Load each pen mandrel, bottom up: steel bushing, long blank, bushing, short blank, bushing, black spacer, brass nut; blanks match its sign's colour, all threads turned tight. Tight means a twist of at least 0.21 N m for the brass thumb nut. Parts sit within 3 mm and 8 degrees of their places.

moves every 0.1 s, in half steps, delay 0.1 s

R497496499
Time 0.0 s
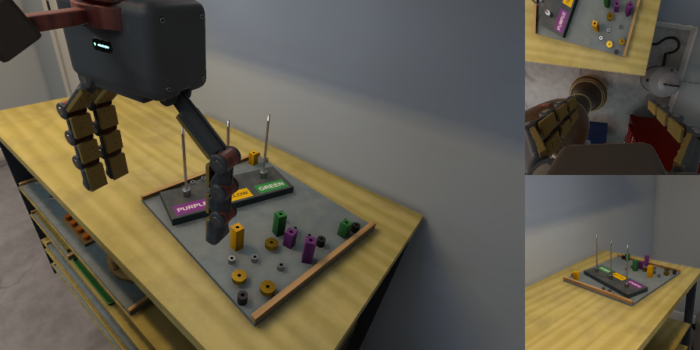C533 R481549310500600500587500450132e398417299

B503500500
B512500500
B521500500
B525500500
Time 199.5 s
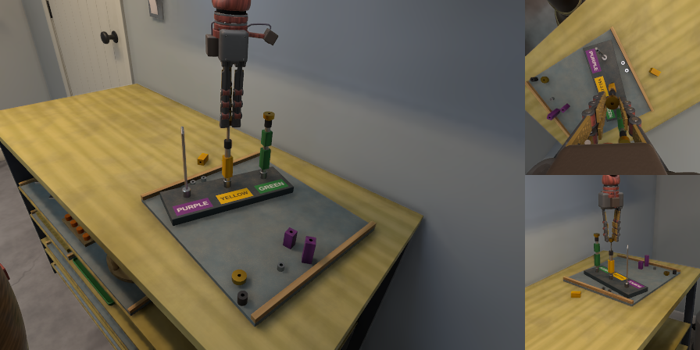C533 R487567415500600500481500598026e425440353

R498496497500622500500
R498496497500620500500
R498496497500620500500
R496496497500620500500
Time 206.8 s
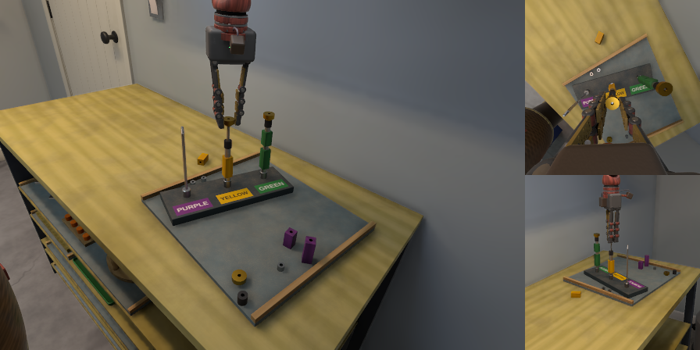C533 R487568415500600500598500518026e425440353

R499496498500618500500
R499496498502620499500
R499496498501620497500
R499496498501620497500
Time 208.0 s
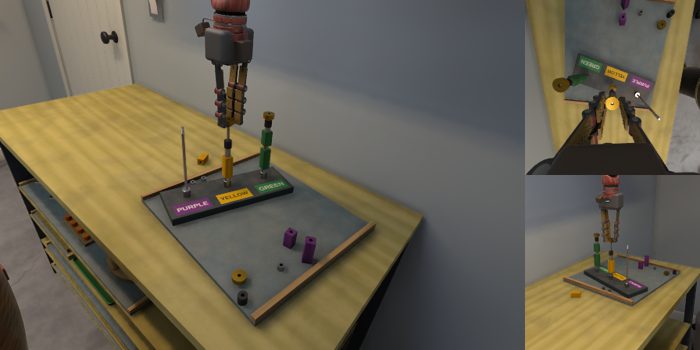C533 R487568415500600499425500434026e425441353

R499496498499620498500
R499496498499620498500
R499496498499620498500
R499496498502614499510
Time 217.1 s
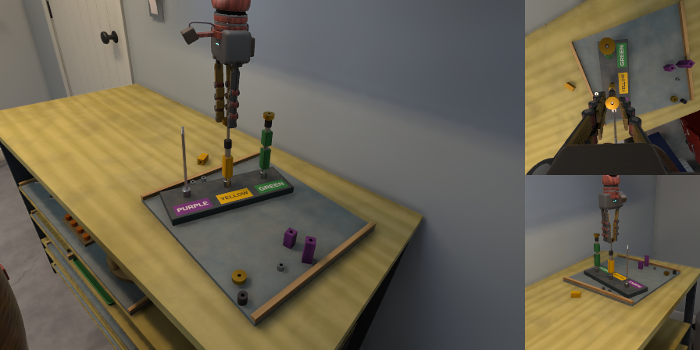C533 R487568415500600499547499411026e425440353

hold
R499498498500498500500
R499498498500482500500
R499498498500464500500
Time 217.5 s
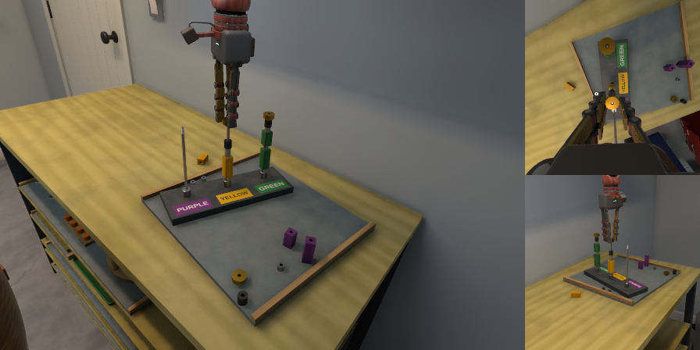C533 R487568415500600499547499412025e425441353

R499498498500454500500
R497498499500452500500
R497498499500454500500
R496498497500450500500
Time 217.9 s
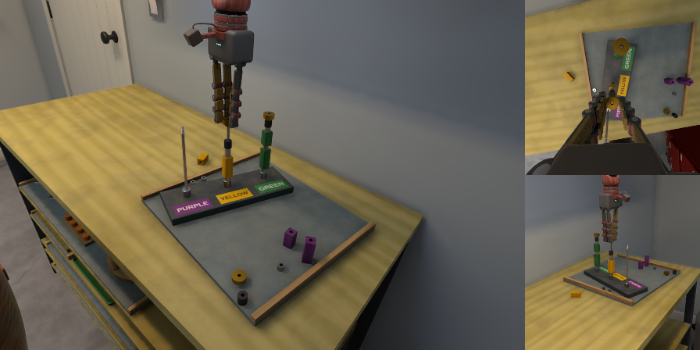C533 R487568415500600499569499427025e425441353

R498496497500428500500
R498496497500404500500
R498496497501392502500
R496496497501390502500
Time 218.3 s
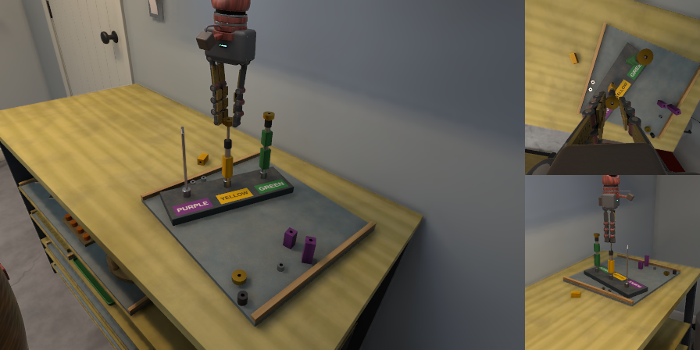C533 R487568415501600500595499468025e425440353

R496496497501390502500
R496496497500388500500
R496496497498388501500
R498496497498388501500
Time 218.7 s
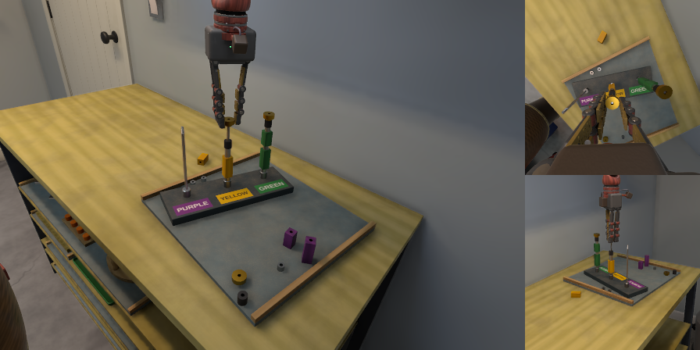C533 R487567415501600500590499544025e425440353

R498496497498388501500
R498496497499388503500
R498496497499388503500
R498496497498390501500
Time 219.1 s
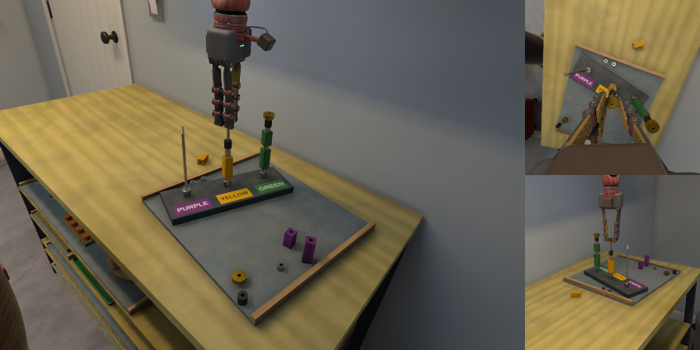C533 R487567415500600500533500595025e425440353

R498496497500390500500
R498496497500396500500
R498496497500432500500
R498496497500472500500
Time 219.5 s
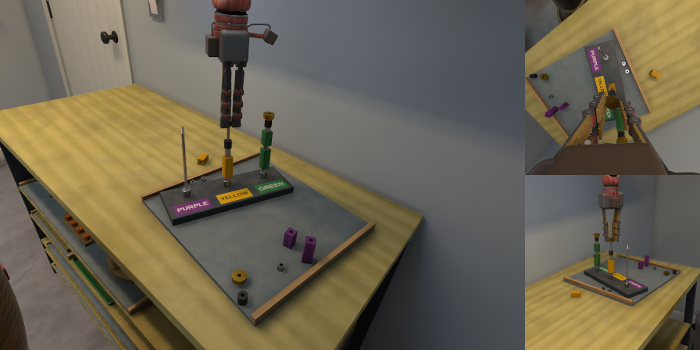C533 R487567415500600500459500591025e425440353

hold
hold
R498496497500496500510
R498496497500498500507
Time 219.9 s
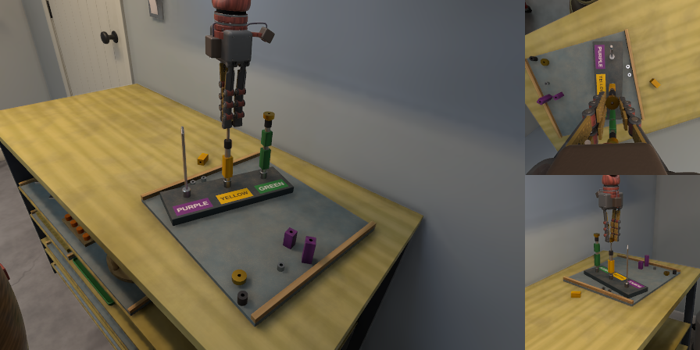C533 R487567415500600500447500585025e425440353

R498496497500536500500
R498496497500582500500
R499496498500608500500
R500498500500612500500
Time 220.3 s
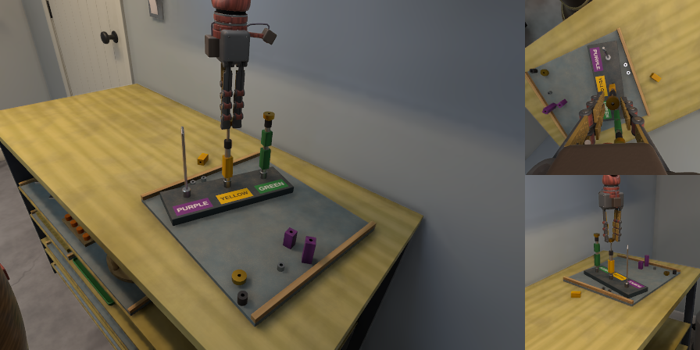C533 R487567415500600500469500595036e425440353

R500498500499612498500
R499496498499612498500
R497496499500612500500
R497496499500612500500
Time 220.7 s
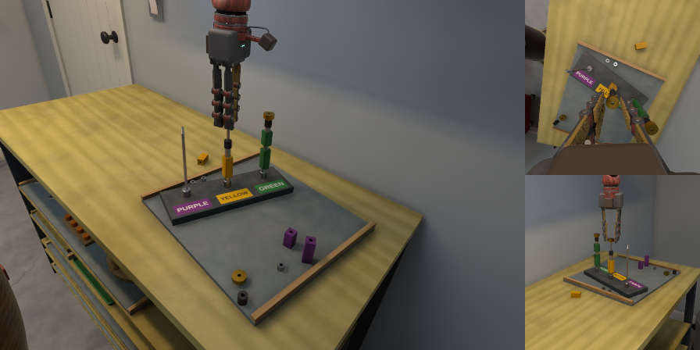C533 R487567415500600500545500589032e425440353

R499496498500610500500
R499496498499610498500
R499498498500612500500
R496498497500612500500
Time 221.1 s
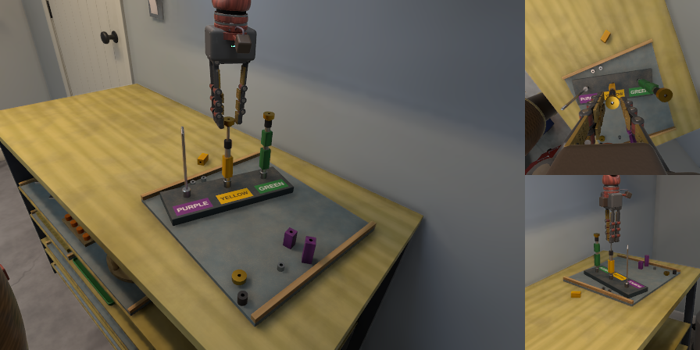C533 R487567415500600500595500532032e425440353

R498496497500612500500
R497496499499612498500
R497496499499612498500
R497496499500610500500
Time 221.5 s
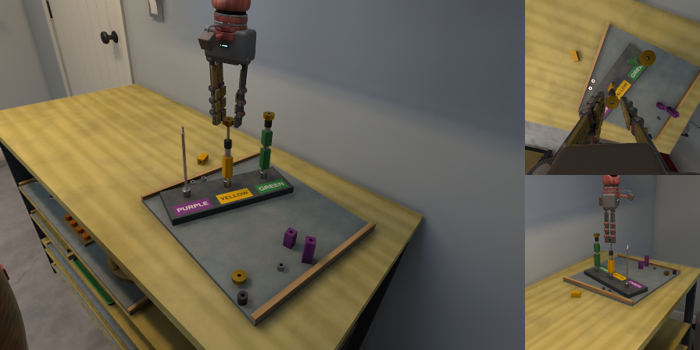C533 R487567415500600500589499455032e425440353

R499496498500610500500
R499496498500612500500
R499498498499612498500
R499496498501612497500
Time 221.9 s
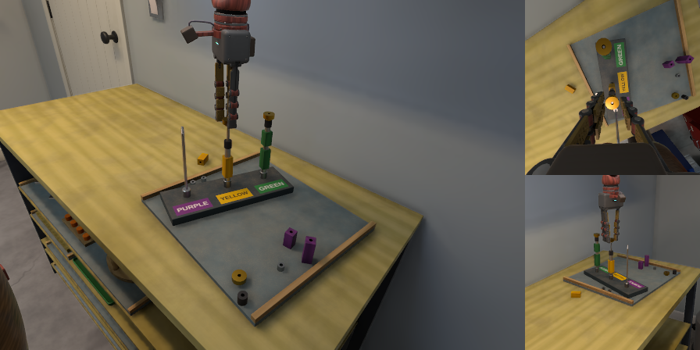C533 R487567415500600499532499405032e425440353

R497496499501612497500
R496496497500612500500
R496498497500610500500
R499498498500610500500
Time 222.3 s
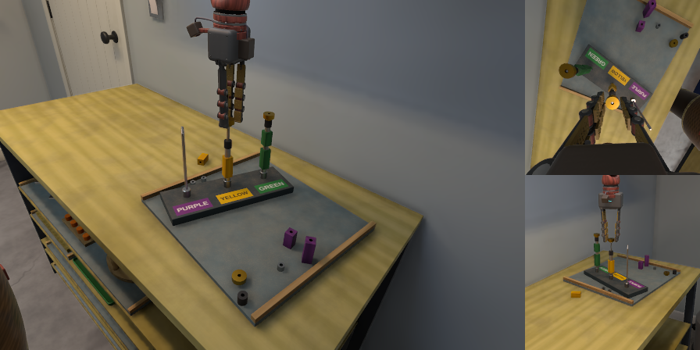C533 R487567415501600499456499410032e425440353

R499496498502612499500
R499496498500612500500
R499496498499612498500
R497496499499612498500
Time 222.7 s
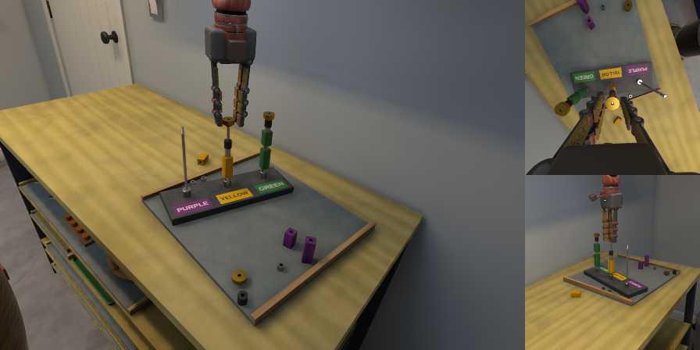C533 R487567415500600499406500467032e425441353

R497496499501610497500
R497496499502604499490
R498498497500572500500
R499496498500528500500
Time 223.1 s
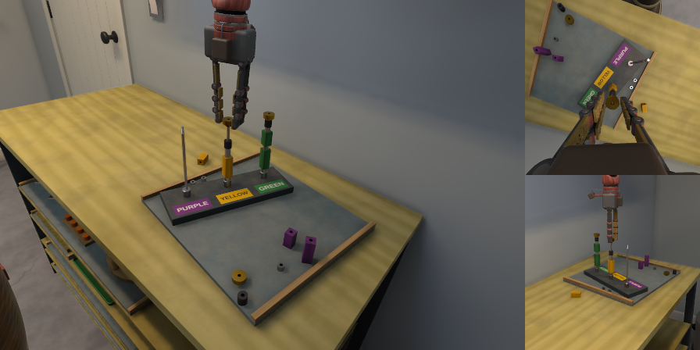C533 R487567415500600499409500542032e425440353

R499498498500466500500
R497496499500414500500
R496496497500386500500
R498496497500380500500
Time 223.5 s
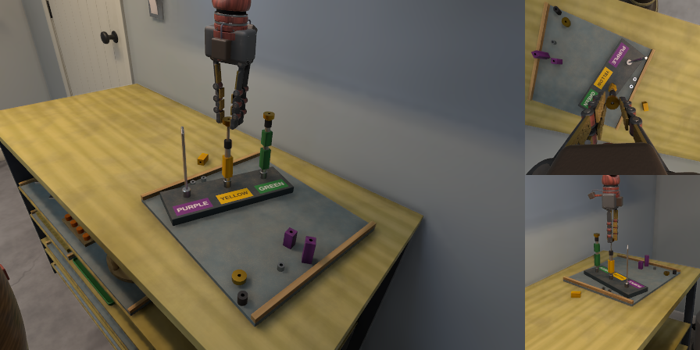C533 R487567415500600499404500529026e425441353

R498496497501380502500
R499496498501380502500
R499496498500380500500
R499496498500380500500
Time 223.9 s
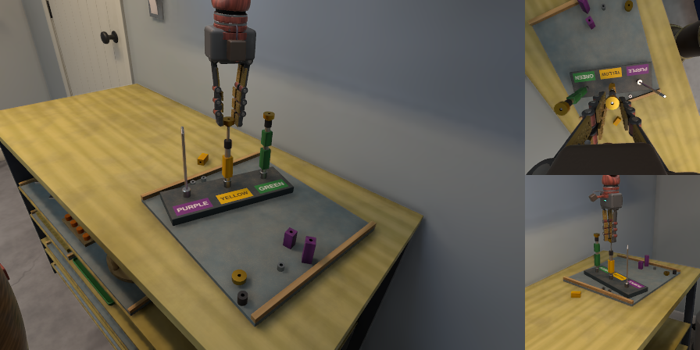C533 R487567415500600499414500448026e425440353

R499496498500380500500
R499496498500380500500
R499496498500380500500
R499496498498382501500
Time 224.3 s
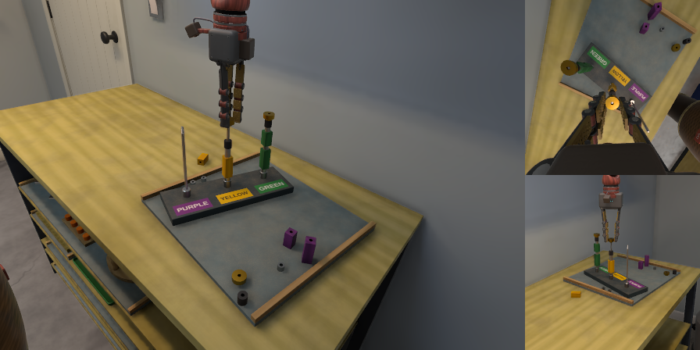C533 R487567415501600500481500402026e425440353

R499496498498382501500
R499496498500380500500
R498496497501380502500
R498496497500380500500
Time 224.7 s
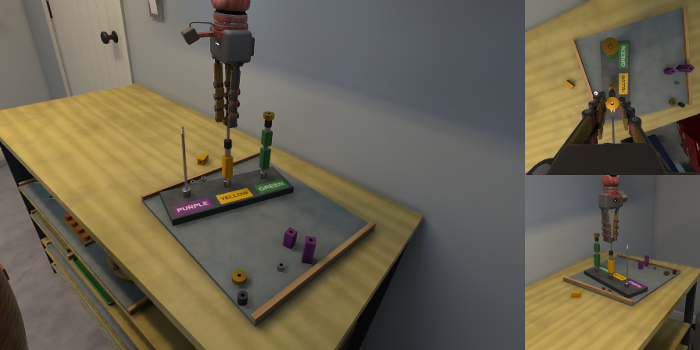C533 R487567415501600500560499420026e425440353

R498496497500380500500
R496496497500380500500
R496496497498380501500
R498496497498380501500
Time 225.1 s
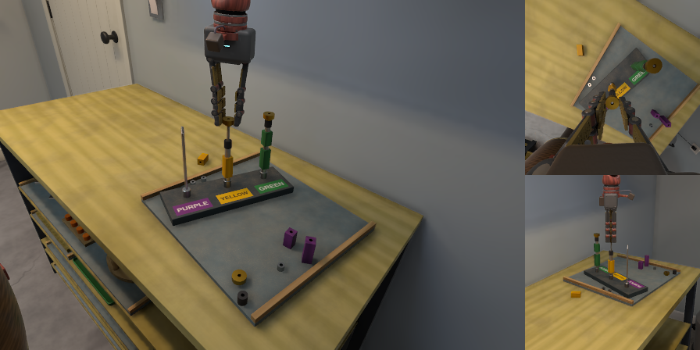C533 R487567415501600500600499491026e425440353

R498496497498380501500
R498496497501380502500
R498496497501380502500
R498496497500382500500
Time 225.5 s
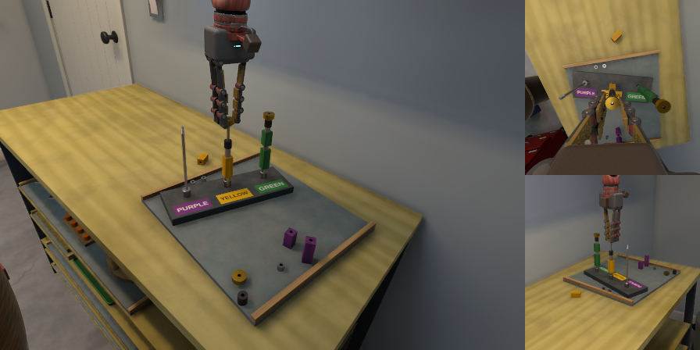C533 R487567415500600500573500568026e425440353

R498496497500382500500
R498496497500380500500
R498496497500380500500
R498496497500388500500
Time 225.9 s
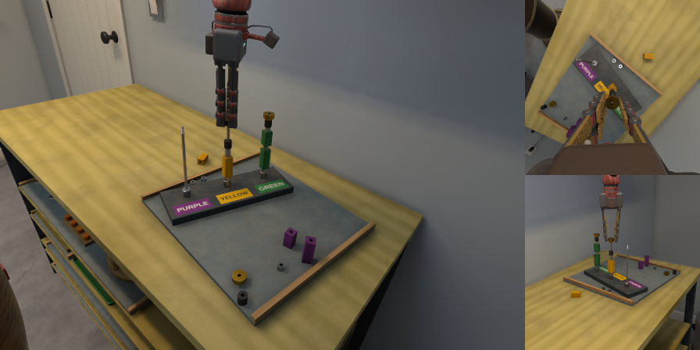C533 R487567415500600500499500600026e425440353

R498496497500426500500
hold
hold
R498496497500500500500
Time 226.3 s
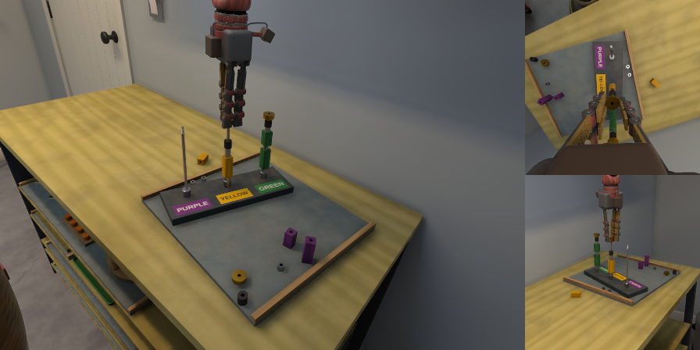C533 R487567415500600500448500585026e425440353

hold
hold
R498496497500496500510
R498496497500500500507
R498496497500538500500
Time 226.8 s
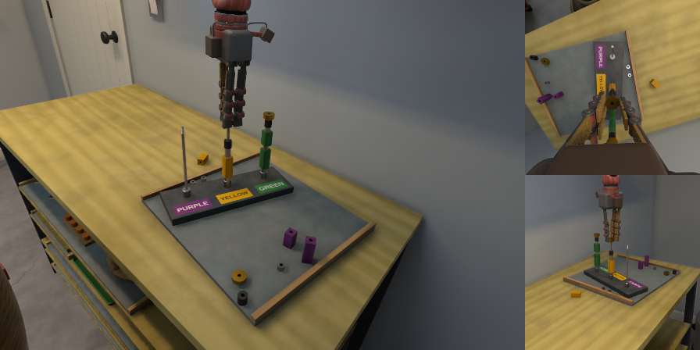C533 R487567415500600500446500584026e425440353

R498496497500582500500
R498496497499608498500
R499496498499612498500
R498496501500612500500
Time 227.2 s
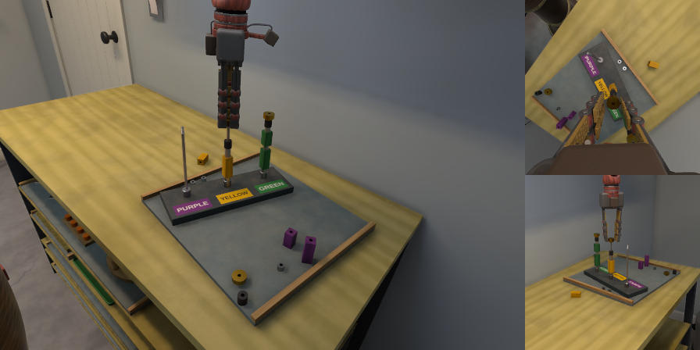C533 R487567415500600499498501600033e425440353

R498496501500612500500
R499496498500612500500
R499498498499612498500
R499498498499612498500
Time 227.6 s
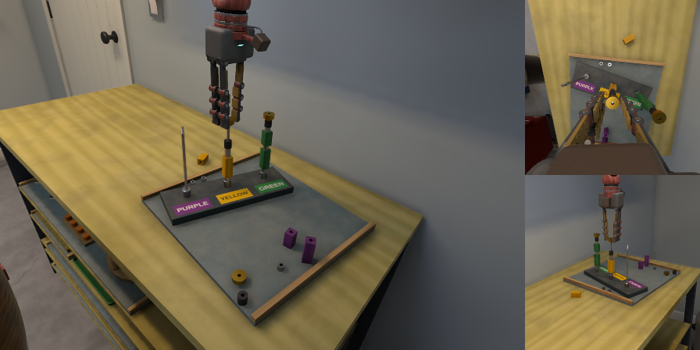C533 R487567415500600500569500572033e425440353

R497496499500612500500
R497496499500610500500
R499496498500610500500
R499498498499612498500
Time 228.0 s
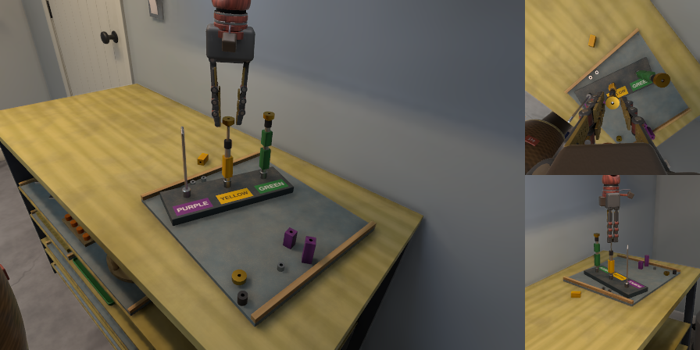C533 R487567415500600500600500503033e425440353

R499496498499612498500
R496496497500612500500
R496496497502612499500
R498496497502612499500
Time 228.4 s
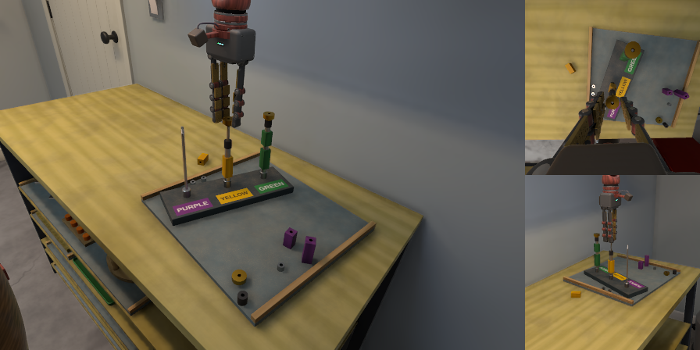C533 R487567415500600499572499431033e425440353

R499496498499610498500
R499496498500610500500
R497498499500612500500
R499498498500612500500
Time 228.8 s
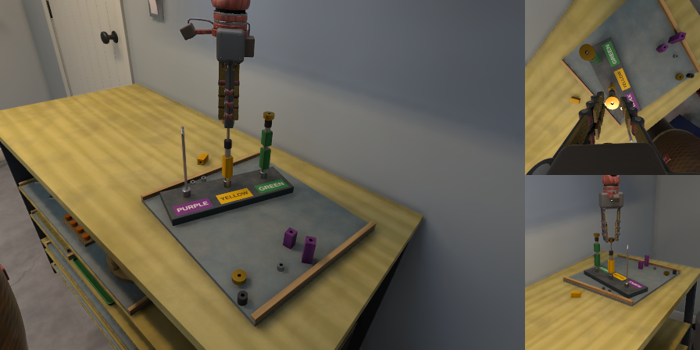C533 R487567415501600500503499400033e425440353

R499496498500612500500
R499496498499612498500
R497496499499612498500
R497496499500610500500
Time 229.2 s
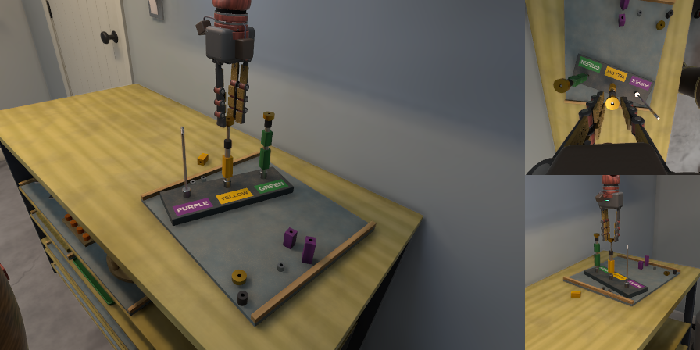C533 R487567415500600499432499427033e425440353

R497496499502610499500
R498498497501612497500
R496498497499612498500
R497496499500612500500
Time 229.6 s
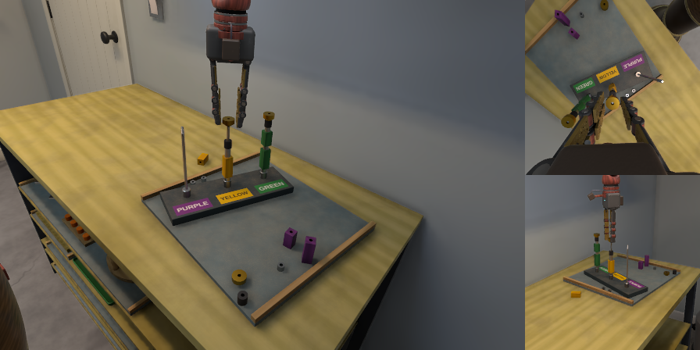C533 R487567415500600499400500496033e425440353

R500496500500606500490
R499496498500572500500
R498496497500528500500
R496496497500464500500
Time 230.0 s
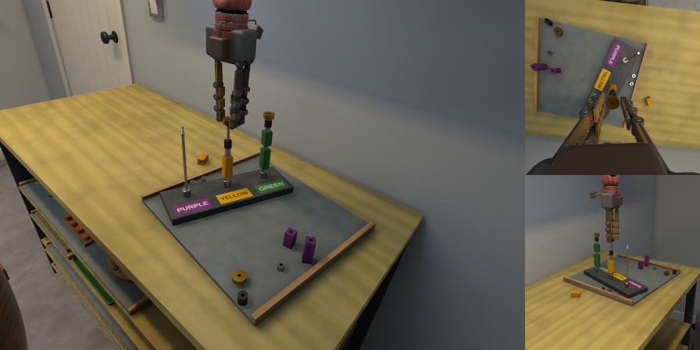C533 R487567415500600499416500554030e425441353

R499496498500414500500
R499496498500386500500
R499496498500380500500
R499496498500380500496
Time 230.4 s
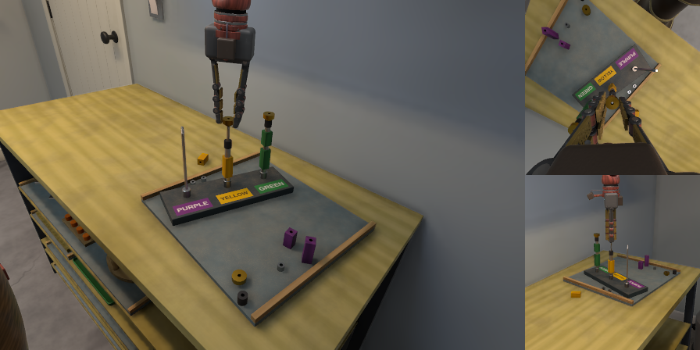C533 R487567415500600499400500499026e425440353

R499496498501380502500
R499496498501380502500
R499496498501380502500
R499496498500380500500
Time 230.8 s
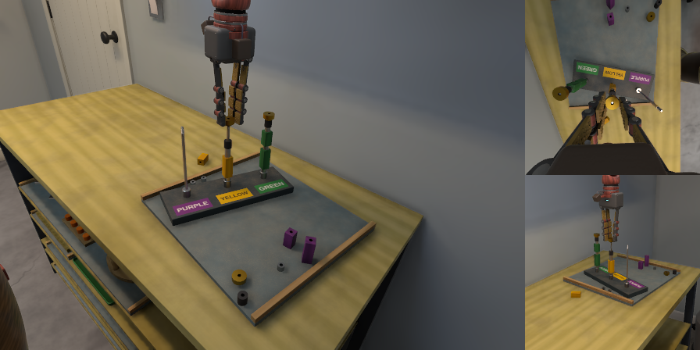C533 R487567415500600499434500425026e425440353

R499496498500380500500
R499496498500380500500
R497496499501380502500
R497496499501382502500
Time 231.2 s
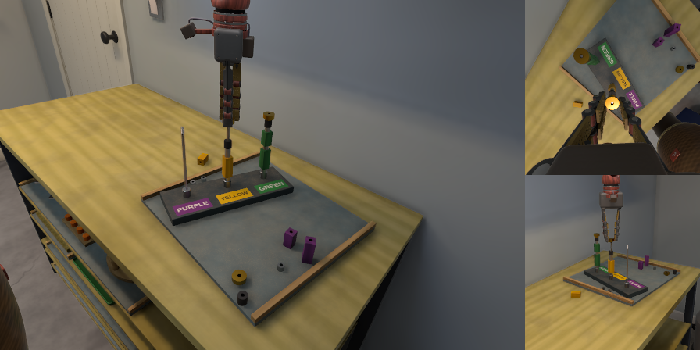C533 R487567415501600499512499401026e425440353

R496496497500382500500
R496496497500380500500
R496496497500380500500
R496496497498380501500
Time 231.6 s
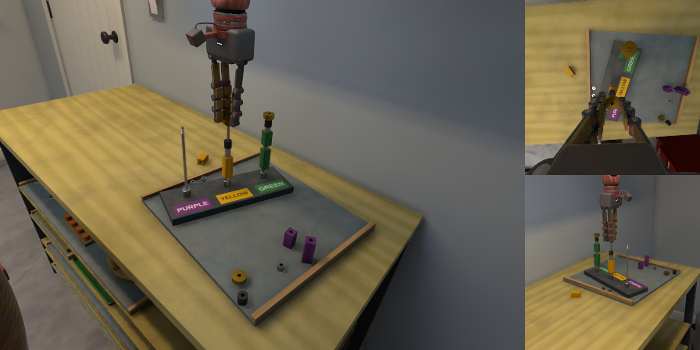C533 R487567415501600500582499442026e425440353

R498496497498380501500
R498496497498380501500
R498496497501380502500
R498496497501380502500
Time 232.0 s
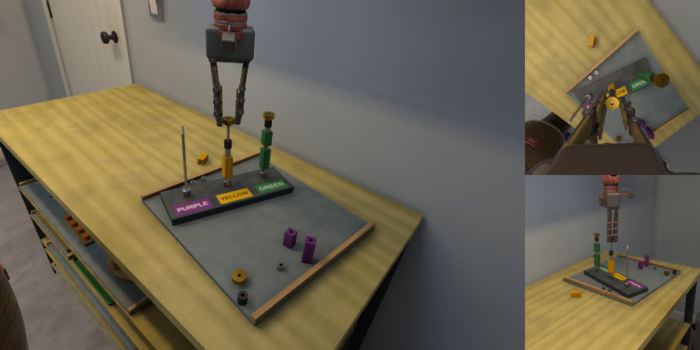C533 R487567415501600500598499522026e425440353

R498496497500380500500
R498496497498380501500
R498496497498380501500
R498496497500382500500
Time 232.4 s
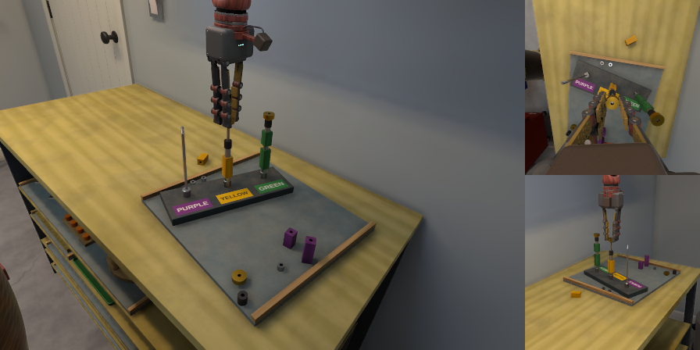C533 R487567415500600500549500587026e425440353

R498496497500382500500
R498496497500380500500
R498496497500388500500
R498496497500426500500
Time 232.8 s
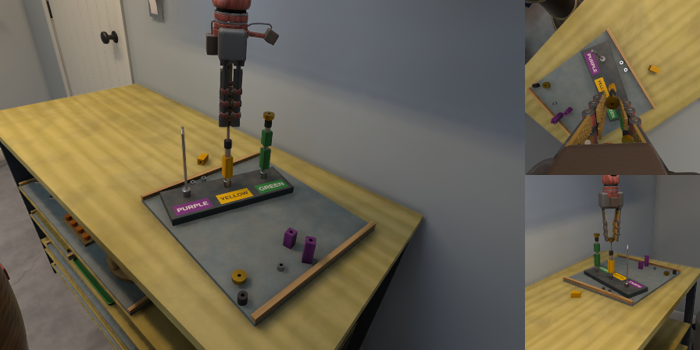C533 R487567415500600499468500595026e425440353

hold
R498496497500494500500
hold
hold
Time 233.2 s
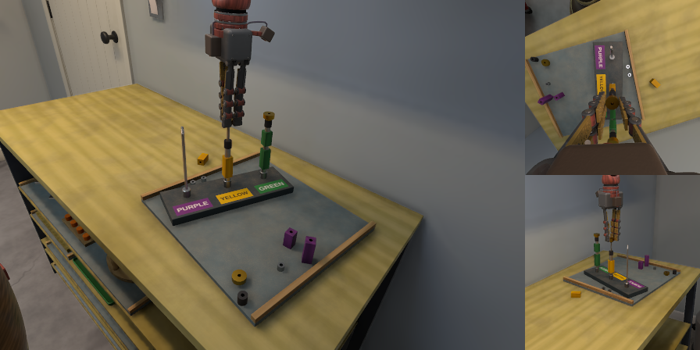C533 R487567415500600499447501585026e425440353

R499496498500498500510
R499496498500500500507
R499496498500540500500
R499496498500588500500
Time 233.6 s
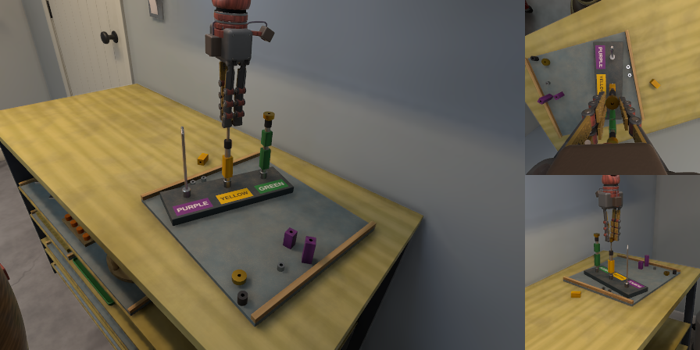C533 R487567415500600499448501586028e425440353

R499496498500614500500
R499496498499618498500
R499496498499620498500
R497498499499620498500
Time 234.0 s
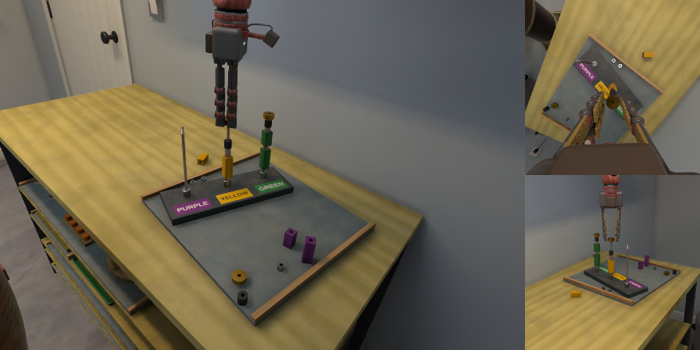C533 R487567415500600499523501597033e425440353

R497498499500620500500
R499498498500620500500
R499496498499620498500
R498496497499618498500
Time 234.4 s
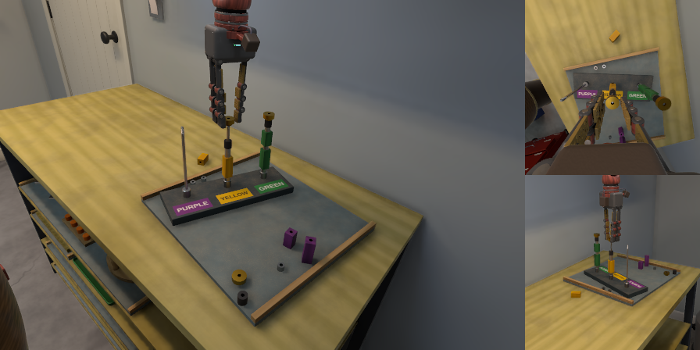C533 R487567415500600500588500547033e425440353

R497496499501618497500
R499496498502620499500
R497496499500620500500
R498496497500620500500
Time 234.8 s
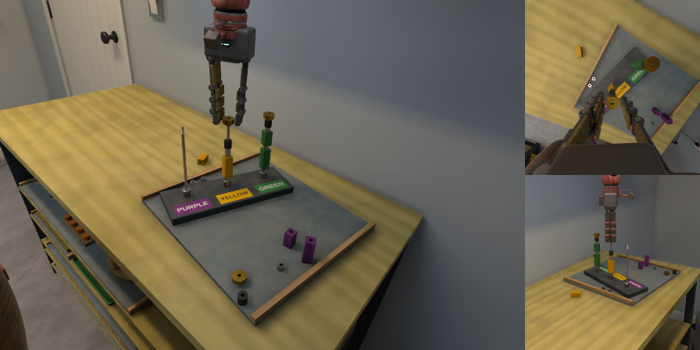C533 R487567415501600500594499467033e425440353

R499498498500620500500
R499496498500620500500
R497496499500618500500
R497496499499618498500
